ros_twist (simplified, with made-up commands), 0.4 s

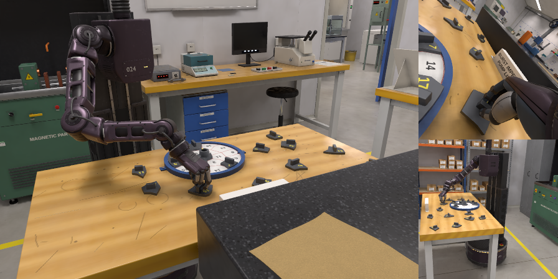R 540 -76 22, 1 3 -100, 93 37 2, 6, tips 13 30 104, 20 48 105, 5 48 105, -8 36 47, -18 35 43. Base. Camera 1172 -615 497, -69 63 -36, 68 73 -3

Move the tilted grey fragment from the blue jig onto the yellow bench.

twist: {linear: {x: 0.001, y: 0.000, z: -0.002}, angular: {x: 0.00, y: 0.00, z: 0.00}}
gripper: {position: 0.015}
thumb: {thumb_x: -0.003, thumb_y: -0.037, thumb_z: 0.008}
index: {index_x: 0.006, index_y: 0.027, index_z: 0.005}
middle: {middle_x: 0.000, middle_y: 0.024, middle_z: 0.005}
ring: {ring_x: 0.000, ring_y: 0.000, ring_z: 0.000}
little: {little_x: 0.000, little_y: 0.000, little_z: 0.000}
cmd_vel: {linear: {x: 0.000, y: 0.000}, angular: {z: 0.000}}
